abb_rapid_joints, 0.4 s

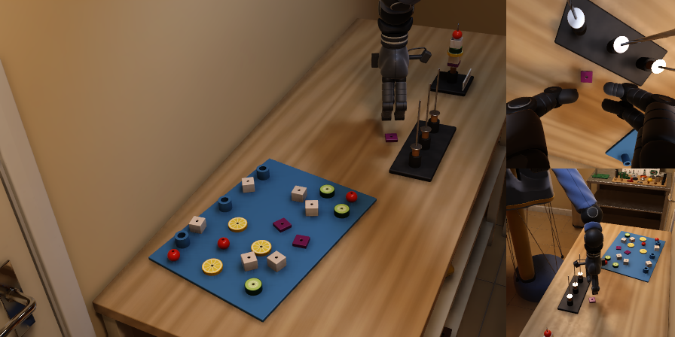R joints 7 121 -77 76 -24 45 0, 154 -1126 88, 0 2 -100, 18 98 2, 38, tips 0 -31 159, 15 29 160, -15 30 160. Torso joints 672. Base. Camera 545 177 897, -3 -81 -58, -99 9 -8
MoveAbsJ [6.7,121.3,-77.5,75.6,-24.5,45.1,-0.5], vmax, fine, tool0;
g_MoveTo 37.7;
Set_thumb [0.0,-30.9,158.6];
Set_index [15.2,29.1,160.3];
Set_middle [-15.2,29.6,160.4];
Set_torso [672.0];
Set_base [0.0,0.0,0.0];

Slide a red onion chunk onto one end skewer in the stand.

MoveAbsJ [8.5,119.1,-78.6,74.0,-25.5,44.0,3.3], vmax, fine, tool0;
g_MoveTo 38.0;
Set_thumb [0.0,-30.8,158.7];
Set_index [15.2,28.9,160.3];
Set_middle [-15.2,29.1,160.3];
Set_base [0.0,-0.1,0.0];
